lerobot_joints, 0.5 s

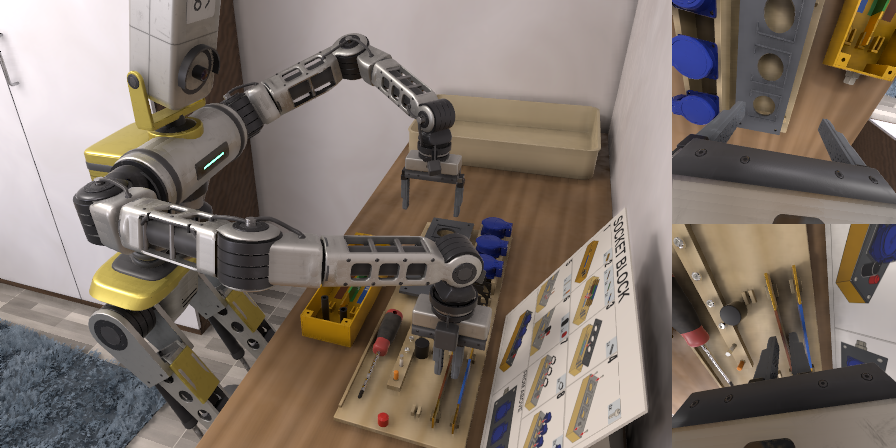R joints 94 17 -106 47 -77 82 -59, 601 -170 42, 0 0 -100, 100 -3 0, 16. L joints 118 42 -125 90 -69 75 128, 490 241 100, 0 0 -100, -100 3 0, 103. Torso joints 320. Base. Camera 675 -836 707, -31 80 -51, 94 34 -4
{"right_j1.pos": 93.7, "right_j2.pos": 16.6, "right_j3.pos": -105.7, "right_j4.pos": 46.5, "right_j5.pos": -77.3, "right_j6.pos": 81.8, "right_j7.pos": -59.5, "right_grip.pos": 14, "left_j1.pos": 118.2, "left_j2.pos": 41.5, "left_j3.pos": -124.9, "left_j4.pos": 90.4, "left_j5.pos": -68.7, "left_j6.pos": 75.3, "left_j7.pos": 128.1, "left_grip.pos": 93, "t1.pos": 320.1, "forward.pos": 0.0, "left.pos": 0.0, "turn_left.pos": 0.0}

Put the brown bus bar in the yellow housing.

{"right_j1.pos": 92.7, "right_j2.pos": 16.4, "right_j3.pos": -105.9, "right_j4.pos": 46.3, "right_j5.pos": -77.6, "right_j6.pos": 80.7, "right_j7.pos": -59.5, "right_grip.pos": 0, "left_j1.pos": 118.2, "left_j2.pos": 41.5, "left_j3.pos": -124.9, "left_j4.pos": 90.5, "left_j5.pos": -68.7, "left_j6.pos": 75.3, "left_j7.pos": 128.1, "left_grip.pos": 94, "t1.pos": 320.1, "forward.pos": -0.1, "left.pos": 0.0, "turn_left.pos": 0.0}
